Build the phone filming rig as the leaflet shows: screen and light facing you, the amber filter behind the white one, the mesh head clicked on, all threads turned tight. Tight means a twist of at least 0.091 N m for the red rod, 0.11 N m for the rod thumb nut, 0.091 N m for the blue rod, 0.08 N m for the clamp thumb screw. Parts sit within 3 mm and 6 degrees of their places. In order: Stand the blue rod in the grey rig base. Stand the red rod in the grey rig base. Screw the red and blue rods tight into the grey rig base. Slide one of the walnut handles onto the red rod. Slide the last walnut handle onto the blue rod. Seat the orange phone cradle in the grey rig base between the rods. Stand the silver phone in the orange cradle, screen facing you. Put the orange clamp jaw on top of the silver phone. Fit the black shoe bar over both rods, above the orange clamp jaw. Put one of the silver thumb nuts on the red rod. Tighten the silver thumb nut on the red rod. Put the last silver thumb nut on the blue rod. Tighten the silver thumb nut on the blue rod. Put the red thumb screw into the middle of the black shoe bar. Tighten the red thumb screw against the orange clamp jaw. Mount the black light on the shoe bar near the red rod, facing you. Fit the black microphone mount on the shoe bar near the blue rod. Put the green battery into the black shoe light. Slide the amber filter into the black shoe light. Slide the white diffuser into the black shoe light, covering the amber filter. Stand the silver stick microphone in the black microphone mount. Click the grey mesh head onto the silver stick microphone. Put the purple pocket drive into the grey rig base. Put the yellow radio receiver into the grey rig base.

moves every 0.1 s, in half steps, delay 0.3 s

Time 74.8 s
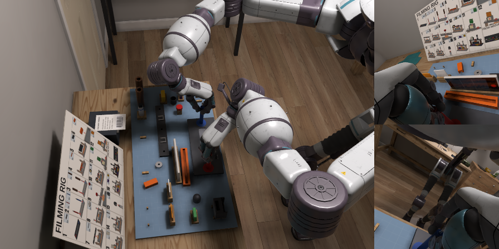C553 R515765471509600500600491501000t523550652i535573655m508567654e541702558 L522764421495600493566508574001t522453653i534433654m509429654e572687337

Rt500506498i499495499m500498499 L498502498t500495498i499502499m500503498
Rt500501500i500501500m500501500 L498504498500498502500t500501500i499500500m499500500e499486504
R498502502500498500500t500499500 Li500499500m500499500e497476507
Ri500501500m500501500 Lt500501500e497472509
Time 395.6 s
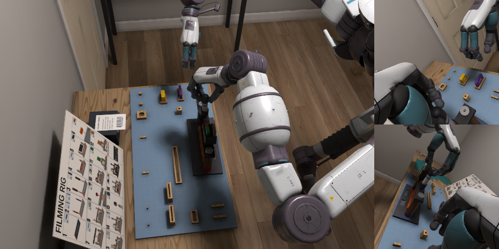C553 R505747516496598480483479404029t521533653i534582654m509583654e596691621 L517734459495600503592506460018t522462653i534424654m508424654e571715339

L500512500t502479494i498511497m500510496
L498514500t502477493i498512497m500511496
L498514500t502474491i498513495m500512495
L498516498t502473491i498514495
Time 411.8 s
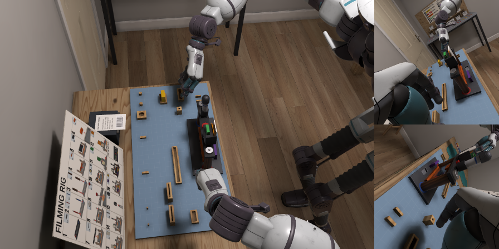C553 R495772504451587493513500401035t522520653i522596655m508554593e589694617 L517746373493598520534521408037t521471653i534414655m509413654e629721298

R469502499
R492500499
hold
hold
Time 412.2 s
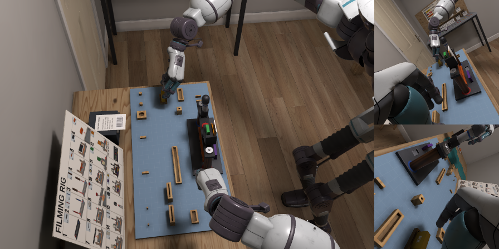C553 R478773504451587494512500401035t522520653i522596655m508554593e577696608 L517746373493598520534521408037t521471653i534414655m509413654e629721299

hold
R500520500i500499500
R500540500t500501500i500498500
R500550500t500506499i500494499m500500498
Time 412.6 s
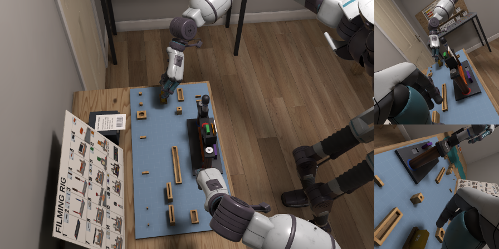C553 R478773504450587494512500401035t522520653i522596655m508554593e577696608 L517746373492598520534521408037t521471653i534414655m509413654e629721299

R498544500t500501500i500498500m500501500
R500528500t500506499i500494499m500500499
Rt500499500i500502500m500500501
hold
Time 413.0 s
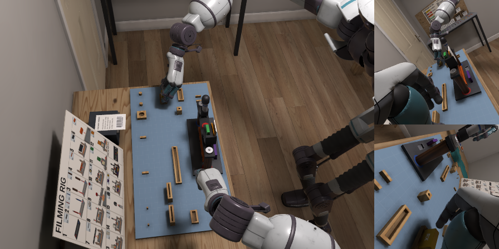C553 R478781504450587494512500401030t522523653i522593654m509554592e576699608 L517746373492598520534521408037t521471653i534414655m509413654e629721299

Rt500499501i500500501
Rt500504500i500496500
Rt500505500
Rt500505500i501494500
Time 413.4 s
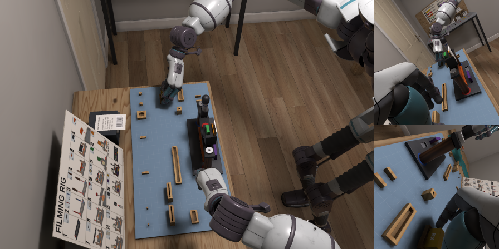C553 R478783504450587494512500401031t522523653i522594654m509554593e576700607 L517746373492598520534521408037t521471653i534414655m509413654e629721299

Rt500504500
Rt500503500i501496500
Rt500499500i500498500
Rt500504499i500495499m500500499
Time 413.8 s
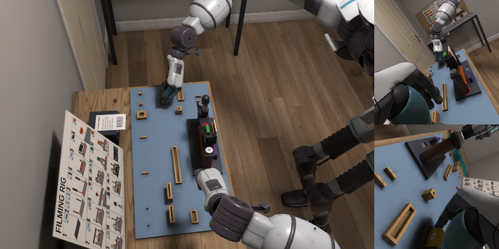C553 R478783504450587494512500401023t522528653i522588655m509554593e576700607 L517746373492598520534521408037t521471653i534414655m509413654e629721299

Rt500509498i501490498m500500496
Rt501514497i502487497
Rm500500496
Rt501513497i502487497m500500496
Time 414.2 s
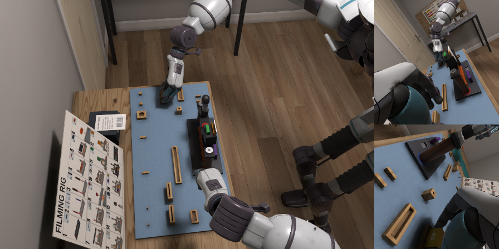C553 R478783504450587494512500401021t522529653i523586655m509554592e576700607 L517746373492598520534521408037t521471653i534414655m509413654e629721299

Rt501513498m500500496
Rm500500496
Rm500500496
R500498500
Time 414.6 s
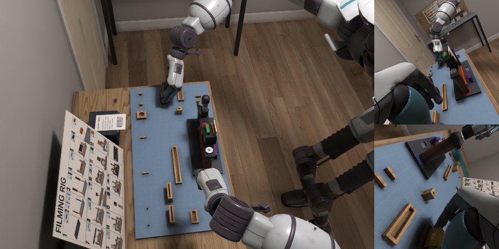C553 R478783504450587494512500401019t522530653i523585655m509554586e576700607 L517746373492598520534521408037t521471653i534414655m509413654e629721299

R500490500m500500496e500490500
R500482500e500486500
R500474500
R508474501i501487497m500502499
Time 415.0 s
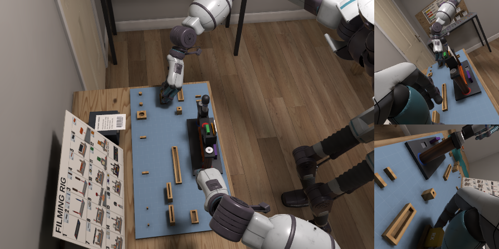C553 R478783504450587494512500401019t522530653i523585655m509554582e576700607 L517746373492598520534521408037t521471653i534414655m509413654e629721299

R541478503
R582486504e547484536
R609490505500502500500e563486546
R619488505e569488547
